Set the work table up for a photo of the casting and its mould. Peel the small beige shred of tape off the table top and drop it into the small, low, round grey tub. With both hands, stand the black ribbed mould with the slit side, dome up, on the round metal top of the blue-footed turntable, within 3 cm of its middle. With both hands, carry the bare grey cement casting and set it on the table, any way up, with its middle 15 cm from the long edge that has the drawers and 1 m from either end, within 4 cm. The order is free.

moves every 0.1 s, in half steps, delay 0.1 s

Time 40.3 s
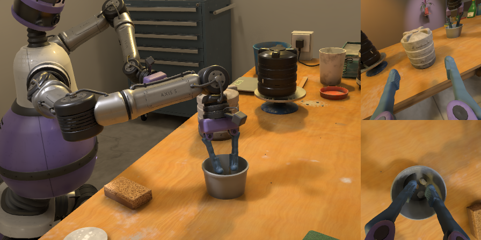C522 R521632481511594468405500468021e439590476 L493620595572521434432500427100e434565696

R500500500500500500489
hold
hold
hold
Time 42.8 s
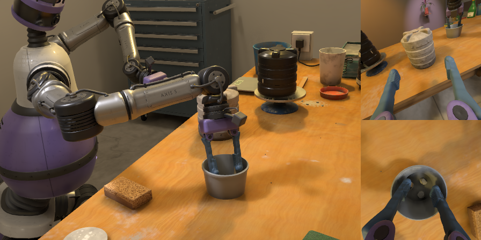C522 R521632481511594468405500468045e439590476 L493620595572521434432500427100e434565696

hold
hold
hold
hold
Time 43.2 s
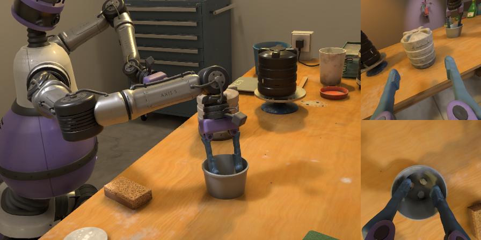C522 R521632481511594468405500468045e439590476 L493620595572521433432500427100e434565696

hold
hold
hold
R500500498500490502497
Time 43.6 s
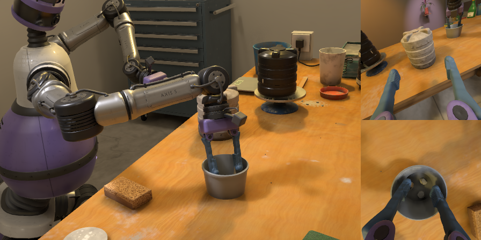C522 R521632481511594468405500468045e439590476 L493620595572521434432500427100e434565696

R500500498502482502494
R500500498504474504500
R500500500504468504500
R502502498504466504495
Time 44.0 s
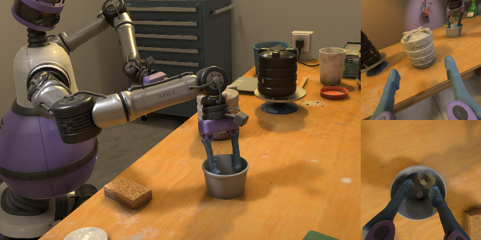C522 R521632481513595470410498457039e438591476 L493620595572521433432500427100e434565696

R500502498504464504491
R500500498504464504500
R500500500504466504496
R500502500504466504500
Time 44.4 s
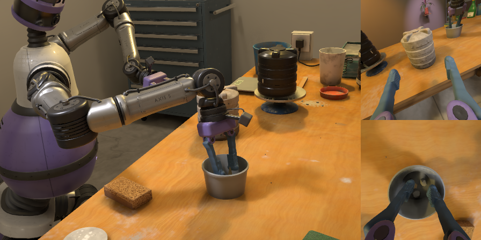C522 R521633480517596477425497434030e435593474 L493620595572521433432500427100e434565696

R500502498504464504496
R500500498504464504500
R500502498504466506496
R500502498504466506500
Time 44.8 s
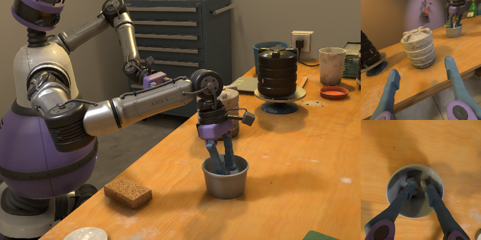C522 R521633480519597485446497416022e434594473 L493620595572521433432500427100e434565696

R500502498504464504495
R500506498506464504500
R500510500504466504500
R500518500502478502500
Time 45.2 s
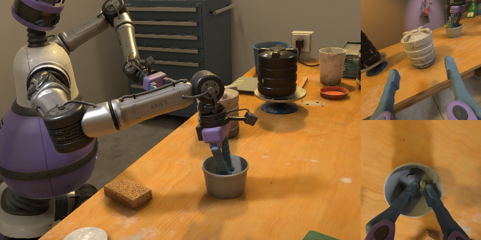C522 R521634480518598494471499404013e433594473 L493620595572521434432500427100e434565696

R500522500502490502500
R500516500
hold
hold
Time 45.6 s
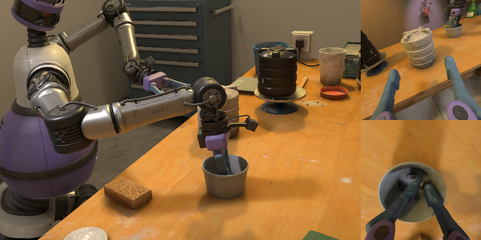C522 R521637480517599497481500402013e433595473 L493620595572521434432500427100e434565696

hold
hold
hold
R502502504
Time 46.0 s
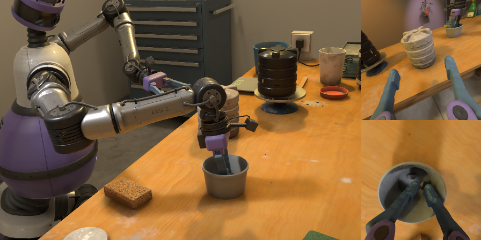C522 R521638480517599497481500402013e433595473 L493620595572521434432500427100e434565696

R502504510
R502508510
R502510504
R500510500
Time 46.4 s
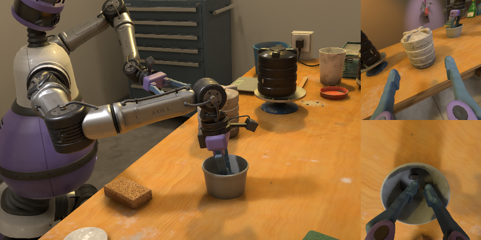C522 R521638481517599497481500402013e434595473 L493620595572521433432500427100e434565696

R500508502
R502508506
R502508510
R501508512
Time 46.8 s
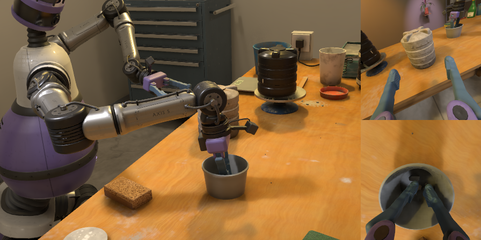C522 R522640482517599497481500402013e434595473 L493620595572521434432500427100e434565696

R501506512
R502508510
R502510508
R502510508
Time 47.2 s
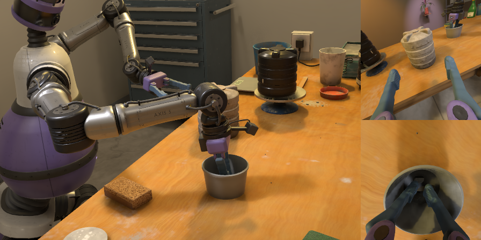C522 R522642484517599497481500402013e434595474 L493620595572521434432500427100e434565696

R502508508
R502508504
hold
hold
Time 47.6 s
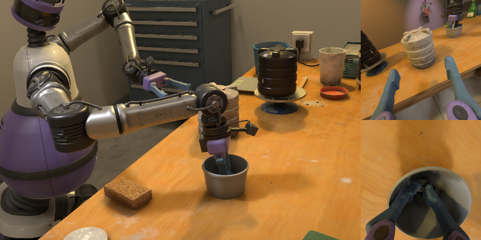C522 R522643486517599497481500402013e434595474 L493620595572521433432500427100e434565696

R500502500
hold
hold
hold
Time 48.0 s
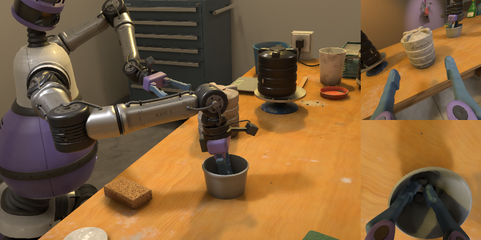C522 R522643486517599497481500402013e435595474 L493620595572521433432500427100e434565696

R500500500
hold
hold
hold
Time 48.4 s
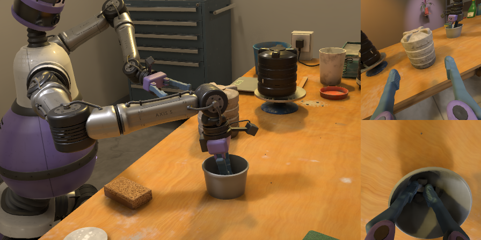C522 R522643486517599497481500402013e435595474 L493620595572521433432500427100e434565696

R500500500500500500516
hold
hold
hold
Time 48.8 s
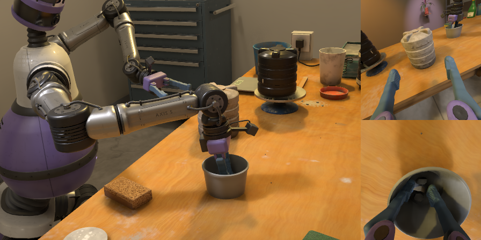C522 R522643486517599497481500402029e435595474 L493620595572521434432500427100e434565696

hold
R500496500
R500488498500500500507
R500478498
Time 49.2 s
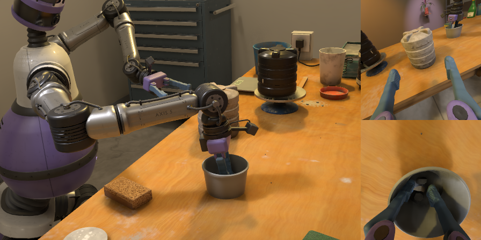C522 R522643486517599497481500402029e435595474 L493620595572521434432500427100e434565696

R500474498
R500480498
hold
hold
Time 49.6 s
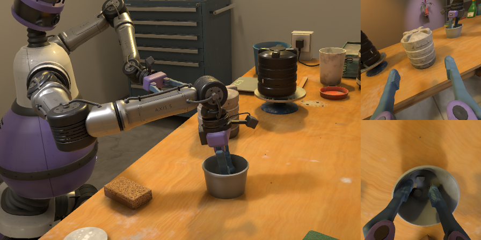C522 R522638486517599497481500402036e435594474 L493620595572521433432500427100e434565696

hold
hold
R498498500500500500488
R498496498500500500477
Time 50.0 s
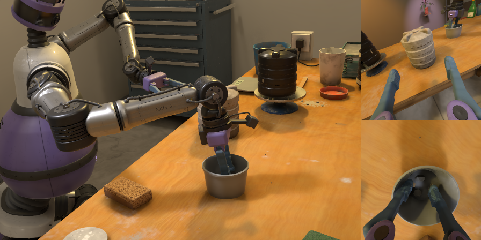C522 R522638486517599497481500402036e435594474 L493620595572521433432500427100e434565696

R498496492
R497500486
R495504482
R497506484
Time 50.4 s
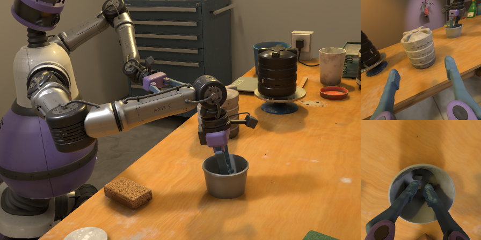C522 R522638484517599497481500402013e434594474 L493620595572521433432500427100e434565696

R498510490
R500510496
R500510498
R500508502
